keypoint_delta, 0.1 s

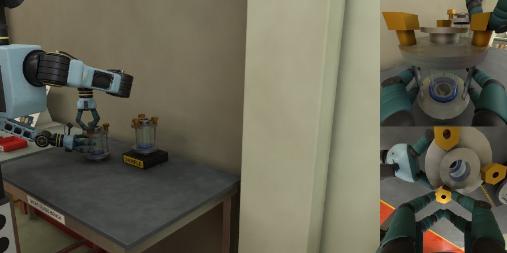R -457 446 1590, 2 99 -14, 98 0 18, 21, tips 18 -19 131, 19 19 131, -19 5 126, -19 -5 126. L -456 543 1651, 98 16 15, 15 0 -99, 84, tips 19 49 131, 19 -51 132, -19 -51 132, -19 50 132. Base. Camera 617, 0 27 96, 100 0 0

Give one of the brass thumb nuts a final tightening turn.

R500500500509499505480499492t500521492i500470486m500486492r500514493 L500499500498501514502502485t500480500i499531499m499530499r499475499 B500500500
